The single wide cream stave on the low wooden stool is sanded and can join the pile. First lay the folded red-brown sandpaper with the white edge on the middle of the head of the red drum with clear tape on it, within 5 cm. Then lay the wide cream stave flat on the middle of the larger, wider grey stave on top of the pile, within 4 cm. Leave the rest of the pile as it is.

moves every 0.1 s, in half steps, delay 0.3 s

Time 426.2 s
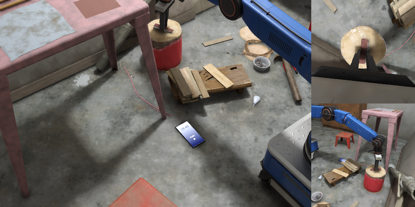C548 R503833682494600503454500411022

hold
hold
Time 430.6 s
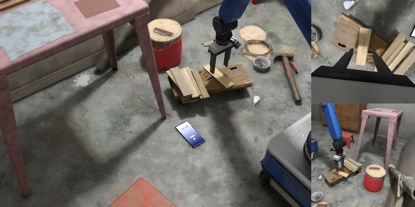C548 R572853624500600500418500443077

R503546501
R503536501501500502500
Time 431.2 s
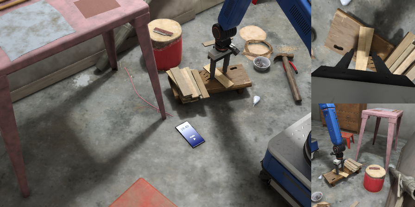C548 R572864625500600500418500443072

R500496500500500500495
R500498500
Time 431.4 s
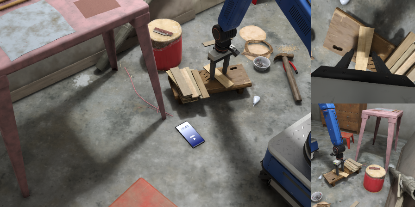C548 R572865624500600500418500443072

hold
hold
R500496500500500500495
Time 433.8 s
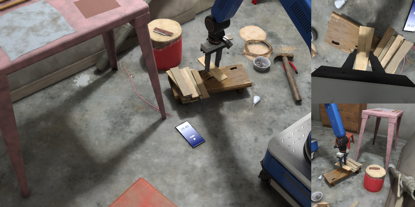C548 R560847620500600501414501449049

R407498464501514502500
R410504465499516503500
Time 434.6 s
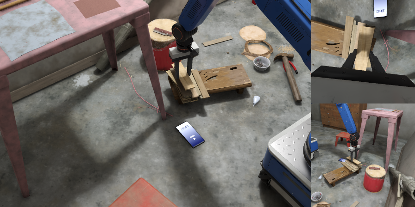C548 R525847606501600500405501467049

R500498500
R500510500
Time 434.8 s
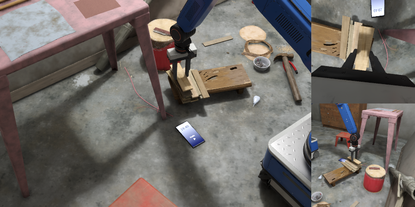C548 R524848606500600500405500468049

R500522500
R500526500
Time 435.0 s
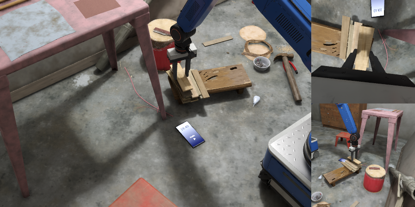C548 R524848606500600500405500468049

R500518500500500500523
R500510500
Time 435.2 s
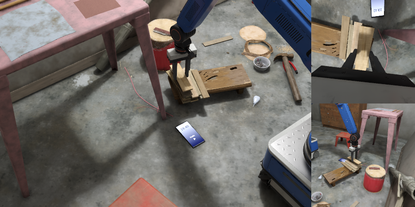C548 R523849606500600500405500468049

hold
hold
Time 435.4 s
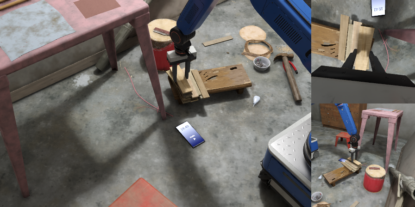C548 R523852606500600500405500468049

hold
hold
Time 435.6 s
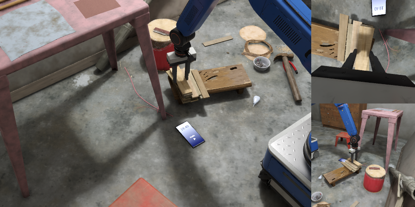C548 R523854606500600500405500468049

hold
hold
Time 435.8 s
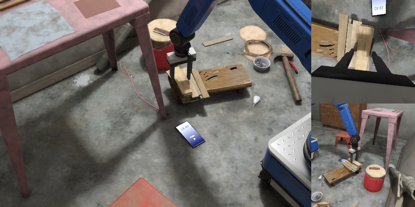C548 R523854606500600500405500468072

R502476499
R502452499
R508424500
R516412497
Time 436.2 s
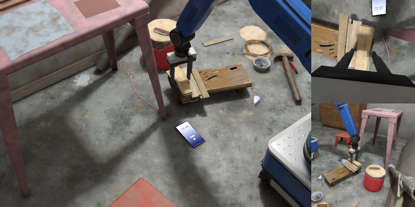C548 R523854606500600500405500468072

R532408494
R545414490
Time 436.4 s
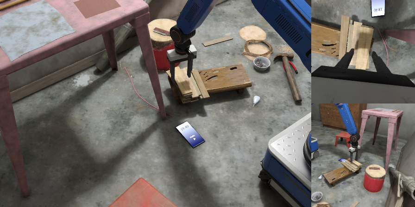C548 R524848606500600500405500468072

R547430490
R537448491
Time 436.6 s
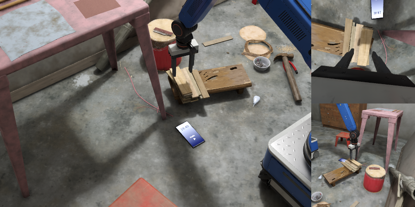C548 R526839605500600500405500468072

R521472493
hold
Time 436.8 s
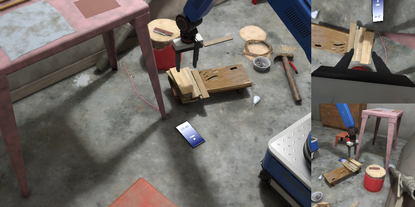C548 R531831604500600500405500468072

hold
R502498499
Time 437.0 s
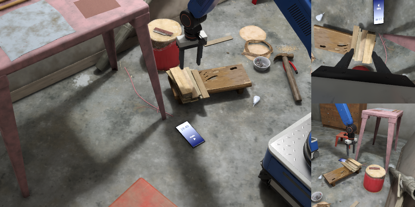C548 R534827603500600500405500468072

hold
hold
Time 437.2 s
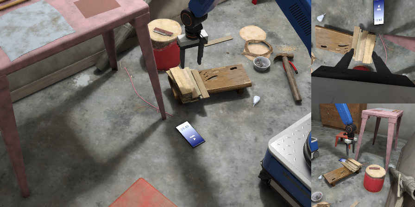C548 R534826603500600500405500468072

hold
hold
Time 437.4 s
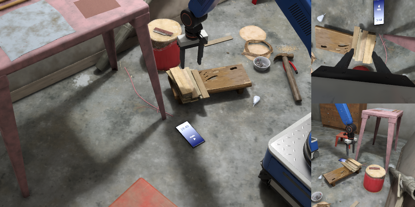C548 R534826603500600500405500468072

hold
hold
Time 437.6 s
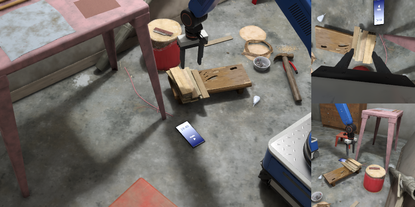C548 R534826603500600500405500468072

hold
hold
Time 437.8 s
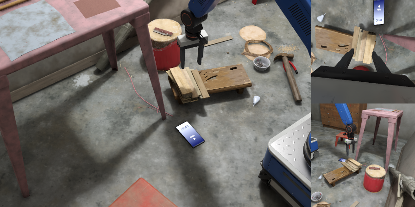C548 R534826603500600500405500468072

hold
hold
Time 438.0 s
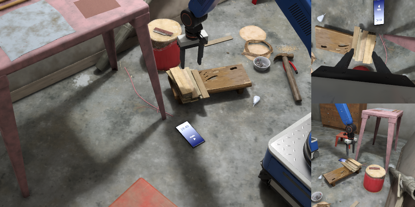C548 R534826603500600500405500468072

done
